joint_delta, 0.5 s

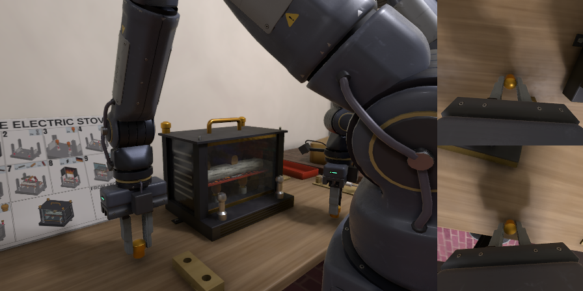R joints -33 43 -21 136 -29 11 29, 293 -128 36, 0 0 -100, 29 -96 0, 26. L joints 12 40 -9 102 -24 35 1, 450 331 37, 0 0 -100, 0 -100 0, 26. Torso joints 488. Base. Camera -1 492 311, 77 -62 -18, -63 -78 -1

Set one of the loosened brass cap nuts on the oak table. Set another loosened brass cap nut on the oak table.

R508527497497498472500516 L505516498498498483501516 B500500500
